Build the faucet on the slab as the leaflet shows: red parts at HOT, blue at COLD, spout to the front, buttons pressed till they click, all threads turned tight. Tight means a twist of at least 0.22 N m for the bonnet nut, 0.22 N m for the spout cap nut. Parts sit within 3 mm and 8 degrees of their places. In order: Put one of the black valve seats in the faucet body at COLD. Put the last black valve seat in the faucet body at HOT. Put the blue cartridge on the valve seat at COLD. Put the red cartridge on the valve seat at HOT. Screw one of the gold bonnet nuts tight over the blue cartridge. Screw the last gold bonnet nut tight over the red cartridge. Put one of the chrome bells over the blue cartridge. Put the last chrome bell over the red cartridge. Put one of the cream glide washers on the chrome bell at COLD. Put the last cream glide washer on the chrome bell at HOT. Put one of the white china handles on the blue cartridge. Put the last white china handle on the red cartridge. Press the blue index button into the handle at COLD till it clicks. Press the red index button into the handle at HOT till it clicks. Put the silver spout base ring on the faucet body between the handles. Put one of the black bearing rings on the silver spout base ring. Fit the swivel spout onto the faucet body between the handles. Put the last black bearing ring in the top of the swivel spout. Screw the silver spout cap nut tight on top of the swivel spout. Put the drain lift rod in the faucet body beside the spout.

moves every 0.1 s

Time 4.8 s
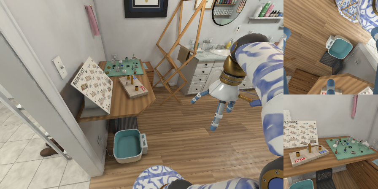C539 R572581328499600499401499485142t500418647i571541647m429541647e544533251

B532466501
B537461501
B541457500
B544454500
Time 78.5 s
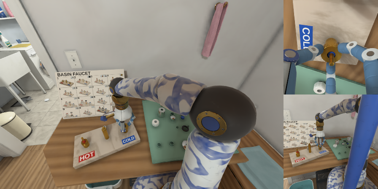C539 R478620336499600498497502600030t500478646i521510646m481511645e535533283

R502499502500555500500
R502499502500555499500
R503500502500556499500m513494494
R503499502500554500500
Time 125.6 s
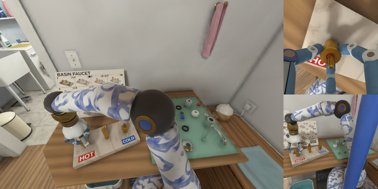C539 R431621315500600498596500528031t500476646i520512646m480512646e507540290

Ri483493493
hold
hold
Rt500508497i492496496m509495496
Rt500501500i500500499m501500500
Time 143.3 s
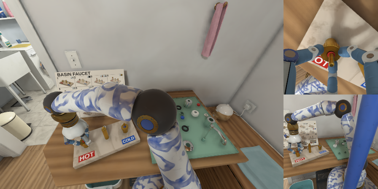C539 R431621315500600500588500548027t500478646i516514644m485514645e507540291

R500501502499503499500i469478476m528474474
R500501502499505499500
R500501502499506500500
R500501502499507500500
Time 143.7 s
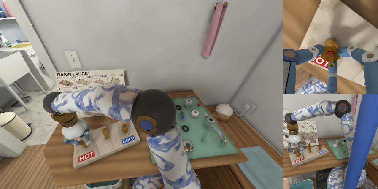C539 R431621315500600499591500542027t500478646i516514645m485514645e507540291

R500501502499507500500i470477476m528473474
R500501502499507500500
R500501502499507500500
R500501502499507499500m527472475
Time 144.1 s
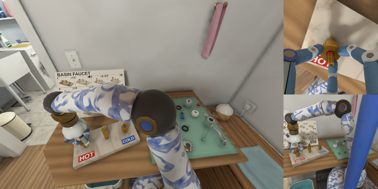C539 R431621315500600499594500533027t500477646i517513645m486514645e507540290

hold
hold
R500501502500504500500i470479477m525471475
R500501502500506500500
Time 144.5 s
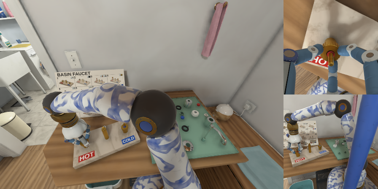C539 R431621314500600500596500529027t500477646i517512645m486513645e507540290

R499501502499507500500
R499501502499507500500
R499501502499505500500
Ri470480478m524470475
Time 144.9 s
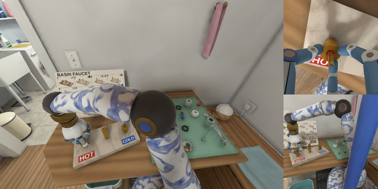C539 R431621314500600500598500521027t500477646i518512645m486514645e507540290

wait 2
Rt500518492i483489491m514483489
Rt500499500i499500500m501500500
Ri501500500m499500500
R500501502t500499500i502501500m499500500
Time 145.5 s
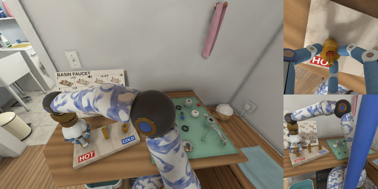C539 R431621315500600499598500520031t500475646i518512645m484516646e507540289

Rt500499499i503501500m499499499
Rt500498499i503501500m499500499
Rt500495500i505502501m492501500
Rt500495501i505502502m490501501
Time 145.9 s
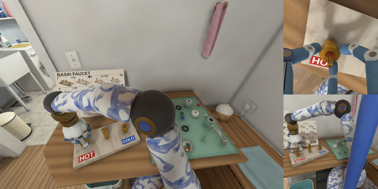C539 R431621315500600499598500520038t500471646i522514645m480516645e507540290

Rt500497501i504502501m491500501
Ri503501501m496499501
Rt500501500
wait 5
R500501500
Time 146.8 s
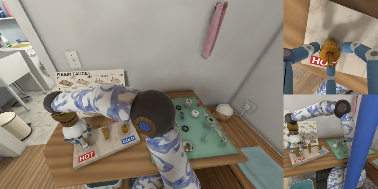C539 R431621315500600499598500520045t500470647i526515647m474516647e507540290

hold
hold
hold
R500490500
R500479500
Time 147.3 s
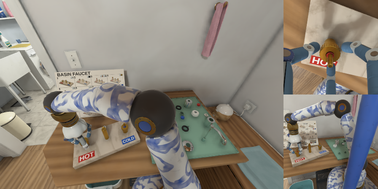C539 R431620315500600499598500520045t500470647i526515647m474516647e507540289

R502470500
R505464503t500497500i503501500m497501500
R517466509500498500500t500492500i508504500m493504500
R531473517500496500500t500492500m493504500
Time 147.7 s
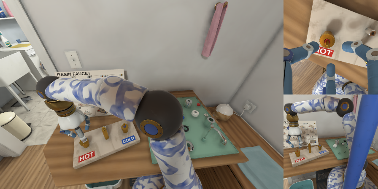C539 R435606317500600499598500522050t500467647i528516647m472517647e511538287

R544483524500495499500
R553492528500495499500
R556499530500494499500t500499500i501501500
R557503530500493499500
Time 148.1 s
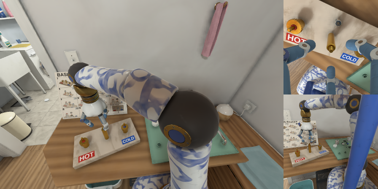C539 R455601328499600499596501529062t500461647i534519647m467520647e521534281

R557506531500493499500
R557507531500493499500
R556507531500492499500
R555507531500492499500
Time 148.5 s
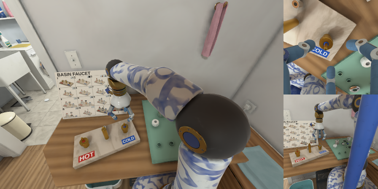C539 R479604342499600499592501540062t500461647i534519647m467520647e528532277

R556506530500493499500
R556506530501493499500
R556506530501493499500
R555507530500493499500
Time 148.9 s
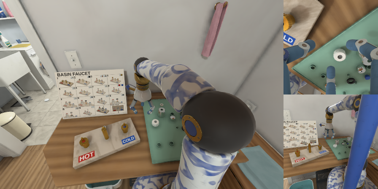C539 R503607356499600499587501550062t500461647i534519647m467520647e531533280

R555509530500493499500
R553511529501494499500
R547514525501495499500
R539517521
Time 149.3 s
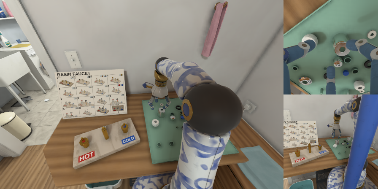C539 R523611367499600499582502557062t500461647i534519647m467520647e534535289

R523518513500498500500e509505514
R509516505
R503509501
R500503500501500499500
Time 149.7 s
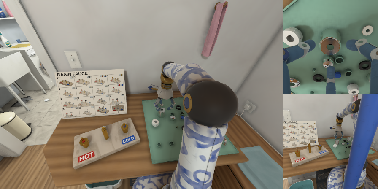C539 R532618372499600499581502559062t500461647i534519647m467520647e536536293

hold
hold
R498507500
R497515499
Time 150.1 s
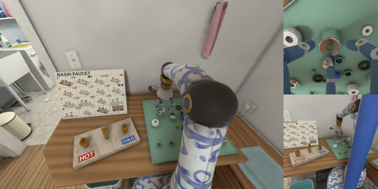C539 R532619372499600499581501559062t500461647i534519647m467520647e536536293

R498519499
R500518500
R500514500
R500509500
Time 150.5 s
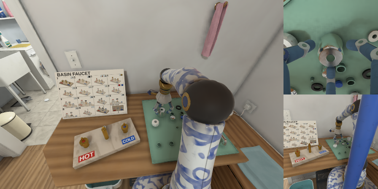C539 R531627371499600499581501559062t500461647i534519647m467520647e536537295

R500505499
hold
hold
Rt500503500i497499500m502498500
Rt500505500i496497500m504497500
